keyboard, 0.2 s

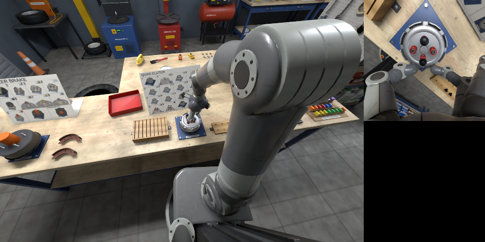R 83 612 464, -1 100 1, 56 -1 83, 27, tips 0 -26 158, 30 124 158, 0 24 160, -30 120 161. Camera 745, 0 82 58, 100 0 0

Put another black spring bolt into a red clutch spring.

> d23 r9 s1 q7 x3 thumb 0 1 0 middle 0 -1 0 ring 0 1 0
